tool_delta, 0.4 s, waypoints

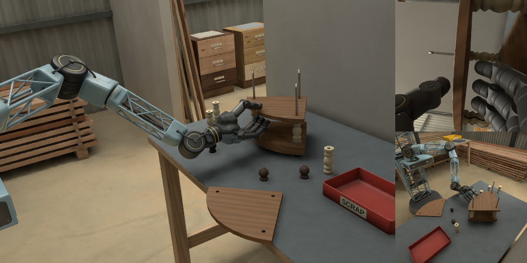R 163 542 1378, 87 -13 48, 11 99 6, 31, tips 0 -28 175, 30 27 178, 0 27 178, -30 27 178. Base. Camera 684, -4 39 92, 99 10 0

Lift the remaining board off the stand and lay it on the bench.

R501504534500500500501t500500500i500499500m500499500r500499500 B500500500
